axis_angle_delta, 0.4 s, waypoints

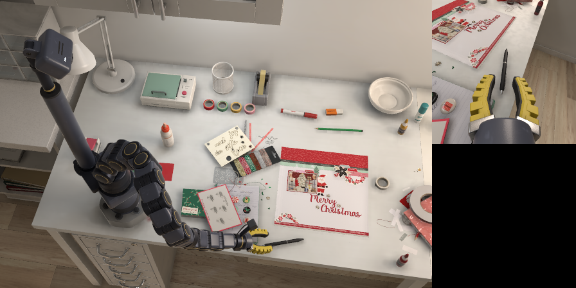R 279 -391 47, 79 -36 -50, -41 -91 1, 33. Camera -135 -776 1501, 29 45 -85, 81 -59 -3

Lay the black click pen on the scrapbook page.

position: 0.8 -0.5 -3.3; rotation: -0.25 0.17 0.95 0.2; gripper: 3.1
